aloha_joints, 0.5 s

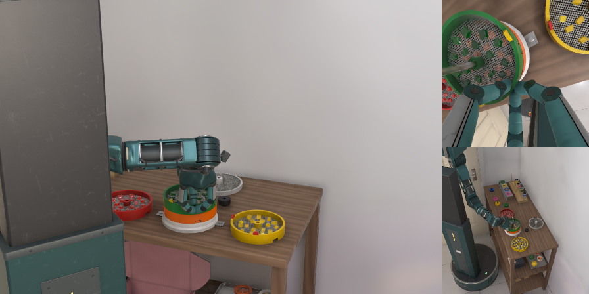R joints 114 15 75 57 -96 87, 50 -393 73, 28 -8 -96, -91 29 -29, 2, tips 0 -14 153, 6 3 151, -6 3 151. Torso joints 840. Base. Camera -1288 316 830, 80 -47 -37, -50 -86 0
[1.994, 0.269, 1.316, 0.991, -1.679, 1.520, 0.01, 0.000, -0.014, 0.153, 0.006, 0.003, 0.151, -0.006, 0.003, 0.151, 0.840, 0.000, 0.000, 0.000]

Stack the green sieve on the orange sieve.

[1.994, 0.270, 1.313, 0.991, -1.678, 1.518, 0.08, 0.000, -0.020, 0.153, 0.012, 0.007, 0.151, -0.012, 0.007, 0.151, 0.840, 0.000, 0.000, 0.000]
